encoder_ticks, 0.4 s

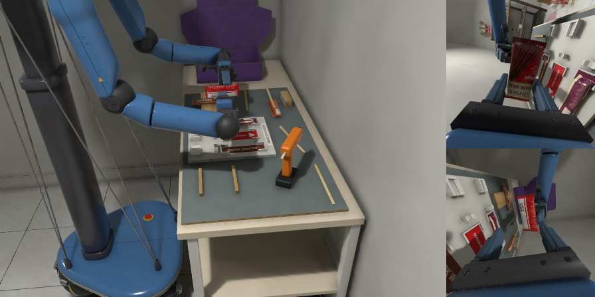R joints 6 6 72 78 -93 -13, 455 -38 169, 1 98 -20, 0 20 98, 75. L joints 12 12 64 76 -99 -16, 479 83 172, -1 -98 -19, 0 19 -98, 53. Torso joints 770. Base. Camera 392 -1207 772, 4 83 -55, 100 -8 -4
2118,2112,2867,2932,991,1896,75,2186,2182,2781,2912,919,1862,53,770,0,0,2048

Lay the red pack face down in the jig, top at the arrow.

2032,2131,2768,3077,1042,1828,75,2129,2216,2655,3039,950,1797,51,770,0,0,2048
